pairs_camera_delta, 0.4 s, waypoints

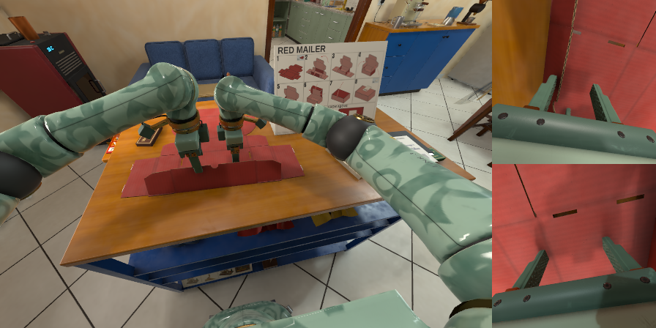R -41 -34 567, -1 66 75, 16 74 -65, 88. L -137 -11 476, 1 64 77, -16 -76 63, 55. Base. Head -11 49. Camera 417, 0 -66 -75

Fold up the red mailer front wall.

R: position x=+0 y=+10 z=+12 rotation rx=+0.1 ry=-0.3 rz=-0.4 grip=+1 | L: position x=+7 y=+26 z=-47 rotation rx=-0.2 ry=+0.0 rz=+0.0 grip=+5 | base forward=+0 left=+0 turn_left=+0.0
